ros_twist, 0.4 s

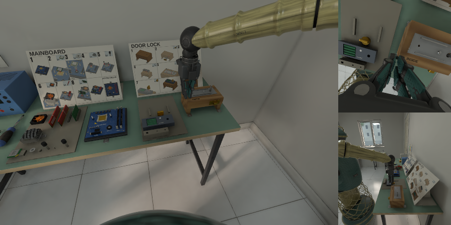R 712 24 939, -2 0 -100, 38 -93 -1, 8. Camera 132 13 1343, 73 12 -68, 16 -99 0

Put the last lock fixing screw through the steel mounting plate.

twist: {linear: {x: 0.125, y: -0.076, z: -0.009}, angular: {x: 0.01, y: 0.00, z: -0.02}}
gripper: {position: 0.000}
